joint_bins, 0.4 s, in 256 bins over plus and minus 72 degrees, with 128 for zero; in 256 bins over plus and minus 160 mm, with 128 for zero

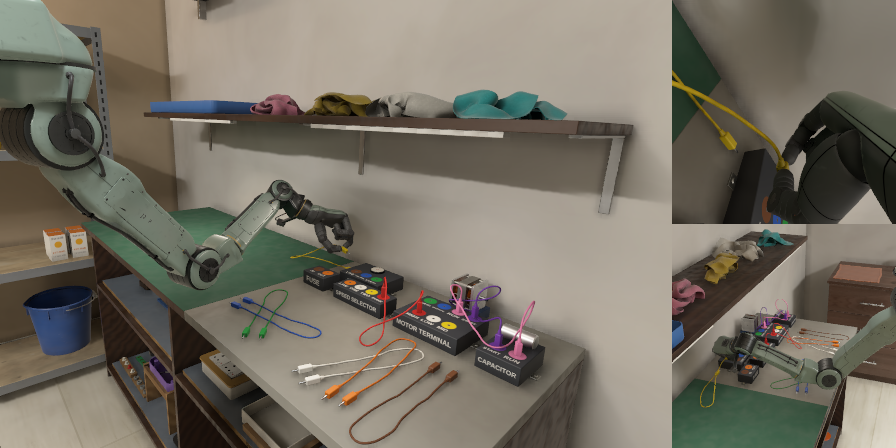R joints -18 35 83 -46 -78 5, 789 47 86, 13 -60 -79, 98 -7 21, 0, tips 23 43 128, 25 70 129, 8 54 75, -14 52 68. Torso joints 501. Base. Camera -25 -810 468, 65 72 -25, 75 -66 3

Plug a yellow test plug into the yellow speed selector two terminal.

133 130 140 120 110 171 0 129 133 126 129 124 126 128 128 128 128 128 128 128 128 128 128
